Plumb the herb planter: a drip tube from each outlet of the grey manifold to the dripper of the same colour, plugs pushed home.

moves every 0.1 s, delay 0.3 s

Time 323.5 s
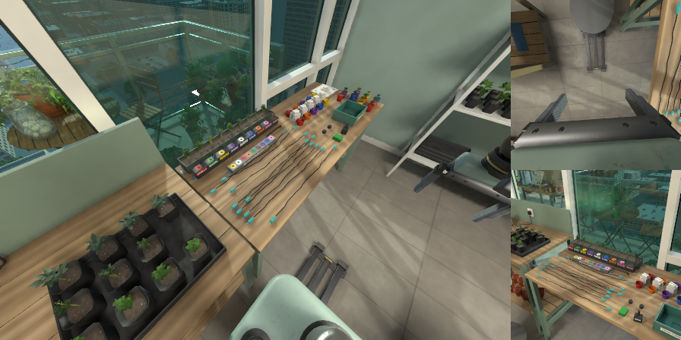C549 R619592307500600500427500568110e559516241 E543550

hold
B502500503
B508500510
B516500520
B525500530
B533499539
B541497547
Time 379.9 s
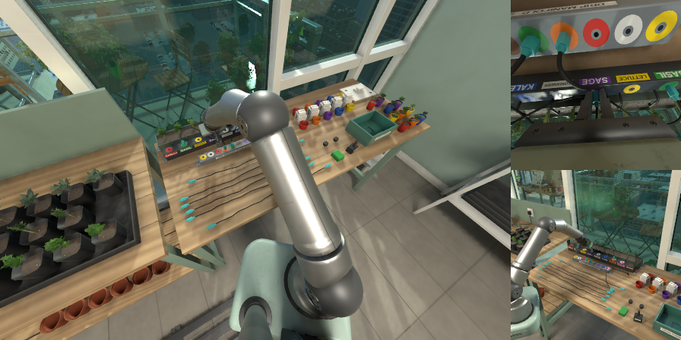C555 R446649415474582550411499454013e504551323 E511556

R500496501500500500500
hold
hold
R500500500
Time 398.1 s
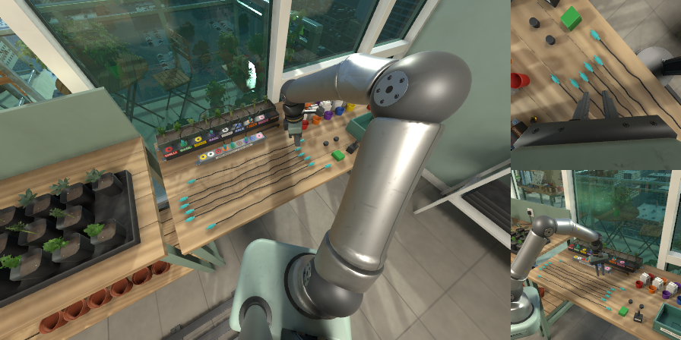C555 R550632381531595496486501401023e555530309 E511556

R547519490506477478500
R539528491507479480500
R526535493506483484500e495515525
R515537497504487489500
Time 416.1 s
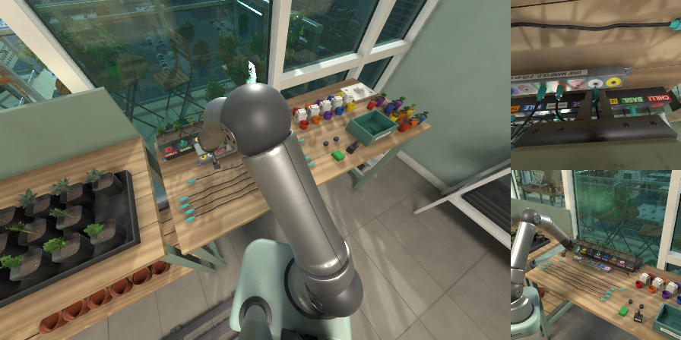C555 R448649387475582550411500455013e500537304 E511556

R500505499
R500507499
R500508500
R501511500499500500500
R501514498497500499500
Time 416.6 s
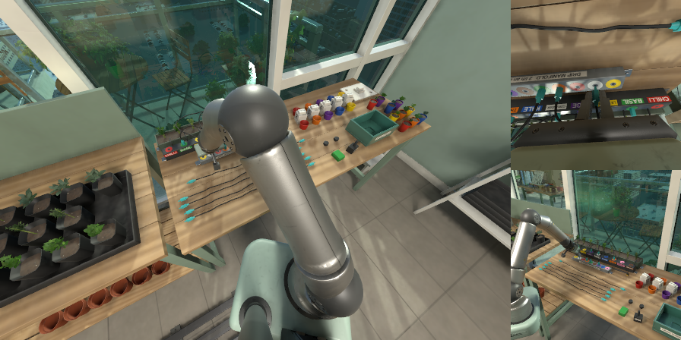C555 R447650386474582550411500455013e500538304 E511556

R501518497496500498500
R502522497495500497500
R502520497
R502517496497500498500
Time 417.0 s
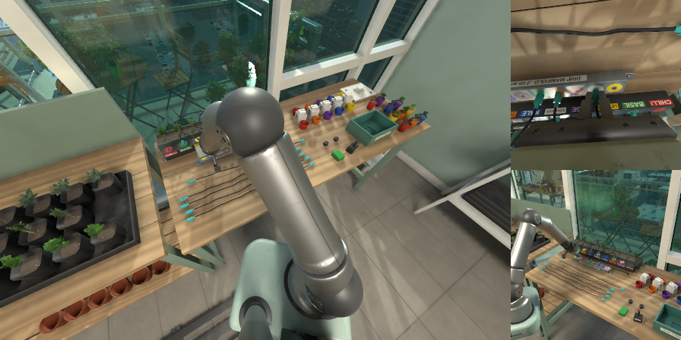C555 R447653387474583550411499455012e498539306 E511556

R501507498500500499500
R500497499502499500500
R500495500
hold
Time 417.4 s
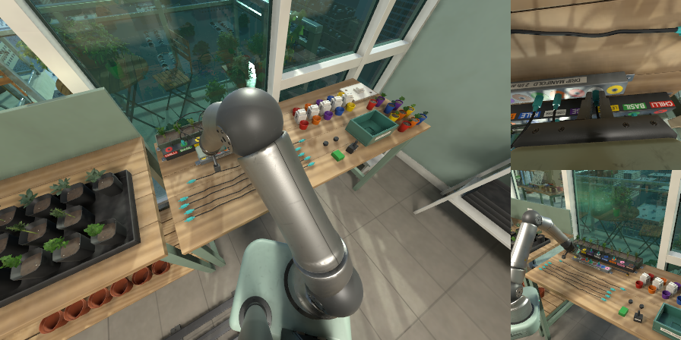C555 R447654387474583550411499455012e498540306 E511556

hold
R500500500
hold
R500500500500500500500
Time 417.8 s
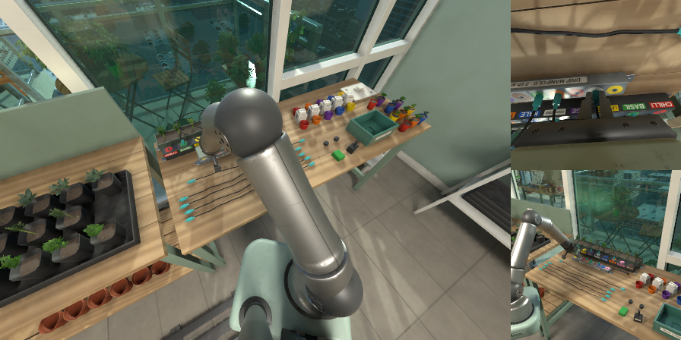C555 R448653387474583550411500454012e498539305 E511556

hold
hold
hold
hold
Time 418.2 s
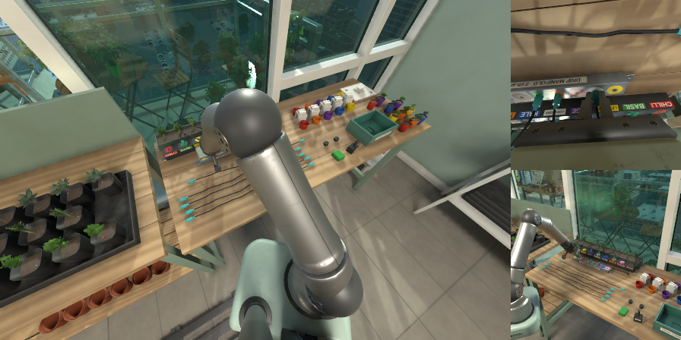C555 R447653387474583550411500454012e497540305 E511556

hold
R500500500500500500511
hold
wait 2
R501499499
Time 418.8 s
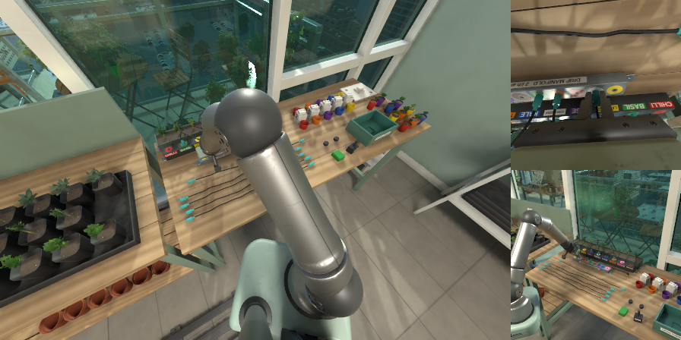C555 R447653387474583550411500454023e498540305 E511556

R502492496501500501500
R505482492500499500500
R513471485496495497500
R522464482492492495500e556476503
R530466487489488493500e556482505
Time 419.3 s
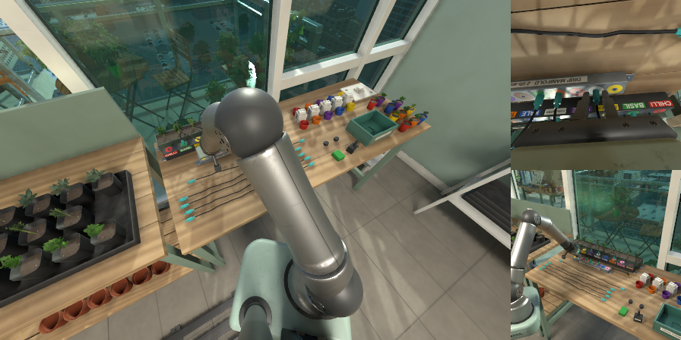C555 R448652386474582551411500454023e498538304 E511556

R533473492488485491500e547489506
R540478498486483489500e539495508
R550484506485481487500
R559492515484479484500
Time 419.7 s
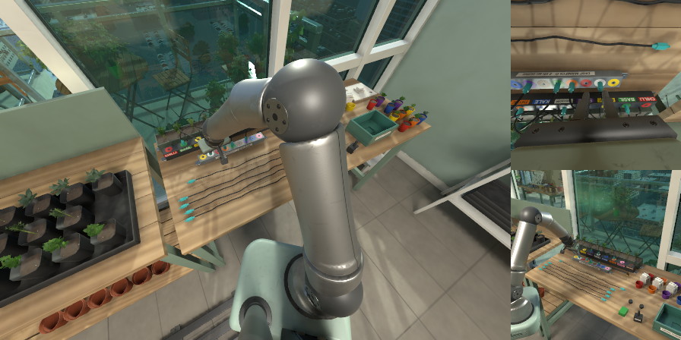C555 R457638380475589539417501444023e518529304 E511556

R564498521485477482500
R564501524486477481500
R565503525488478479500
R565504525491478478500
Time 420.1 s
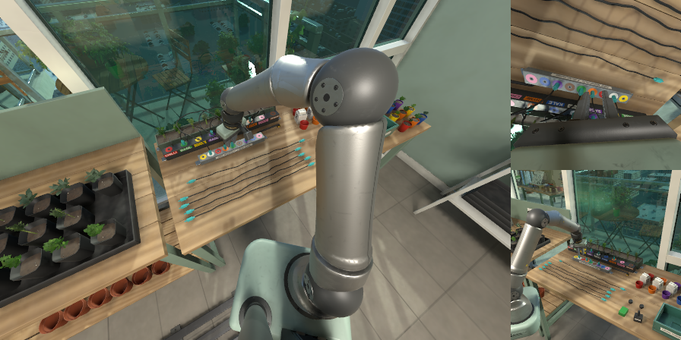C555 R478631382486598513436501423023e533530310 E511556

R565503525493477477500
R566503525495477476500
R565503525497477476500
R565504525499478476500
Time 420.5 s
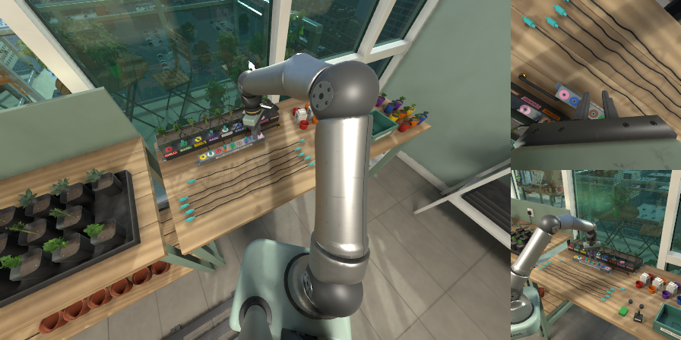C555 R506631392515599495467501406023e536538321 E511556

R564507526501478475500
R561512524503477476500
R554522521505477477500
R544532517506480480500
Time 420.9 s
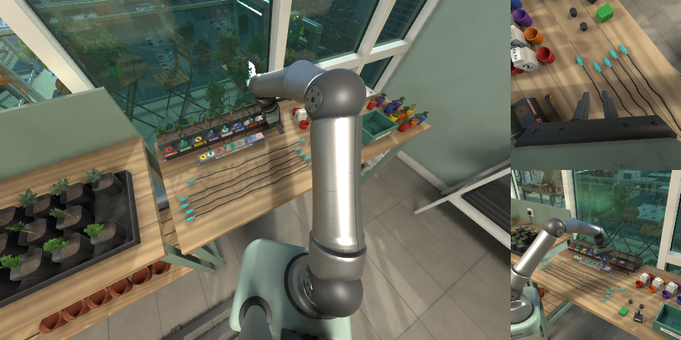C555 R535633403549587501501501400023e536543326 E511556

R527538512505485485500
R514536506504490490500e493519515
R505526503502494495500e496514511
R502514501
